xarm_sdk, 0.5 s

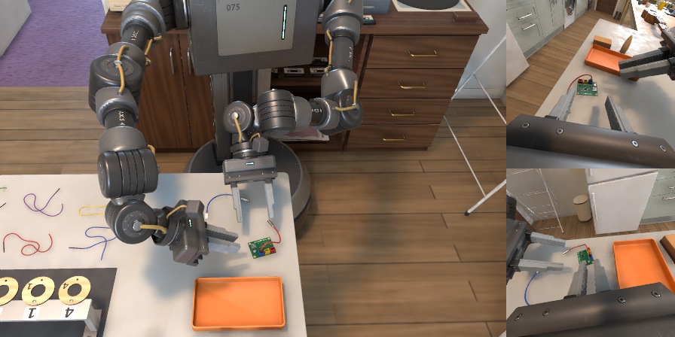R 718 -175 70, 2 82 -58, 100 -1 2, 14. L 647 -112 49, 84 -4 -55, -5 -100 0, 56. Camera 1171 -242 773, -66 16 -73, 21 98 2
right.set_servo_cartesian([717.7, -175.2, 69.6, 178.5, -54.8, 90.4])
right.set_gripper_position(107)
left.set_servo_cartesian([646.9, -112.1, 48.5, 179.8, -56.9, -2.4])
left.set_gripper_position(432)

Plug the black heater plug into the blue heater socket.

right.set_servo_cartesian([717.1, -219.5, 105.4, 178.6, -54.8, 90.4])
right.set_gripper_position(347)
left.set_servo_cartesian([624.1, -110.6, 96.4, 180.1, -57.0, -2.2])
left.set_gripper_position(579)
